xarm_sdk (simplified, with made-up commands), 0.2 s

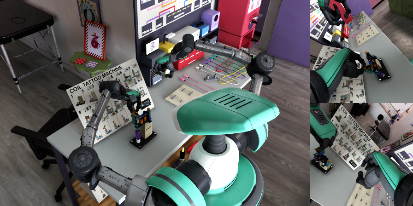R 472 -261 1198, -1 0 -100, 98 18 -1, 7, tips 17 31 106, 18 63 108, 7 44 74, -10 40 66, -22 39 60. L 486 -75 1104, -3 -4 -100, -11 99 -4, 0, tips 7 -38 124, 24 -55 125, 6 -44 72, -9 -40 65, -22 -39 58. Base. Camera -223 566 1950, 51 -56 -65, -74 -67 0
right.set_servo_cartesian([471.7, -260.5, 1198.5, -179.6, -0.1, 100.5])
right.set_gripper_position(65)
right.move_thumb(17.3, 30.9, 106.5)
right.move_index(17.9, 62.6, 107.6)
right.move_middle(6.5, 43.8, 74.1)
right.move_ring(-10.2, 40.3, 65.8)
right.move_little(-21.8, 38.6, 59.8)
left.set_servo_cartesian([486.3, -74.7, 1103.7, -177.8, -1.9, -173.8])
left.set_gripper_position(0)
left.move_thumb(6.9, -37.8, 124.2)
left.move_index(23.9, -55.2, 125.4)
left.move_middle(6.4, -43.9, 72.0)
left.move_ring(-9.4, -40.4, 64.9)
left.move_little(-21.5, -39.4, 58.2)
base.move(0.0, 0.0, 0.0)

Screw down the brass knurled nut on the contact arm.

right.set_servo_cartesian([471.9, -260.5, 1198.4, -179.6, -0.1, 100.5])
right.move_thumb(17.3, 30.7, 106.5)
right.move_index(17.9, 62.7, 107.6)
right.move_middle(6.5, 43.8, 74.2)
right.move_ring(-10.3, 41.0, 64.9)
right.move_little(-21.5, 38.6, 59.9)
left.set_servo_cartesian([486.6, -74.8, 1103.4, -177.8, -1.9, -173.8])
left.move_thumb(2.4, -36.2, 124.3)
left.move_index(28.4, -56.8, 125.4)
left.move_middle(6.4, -43.8, 72.0)
left.move_ring(-9.4, -40.4, 64.1)
left.move_little(-21.4, -39.4, 58.3)
base.move(0.1, 0.0, 0.0)
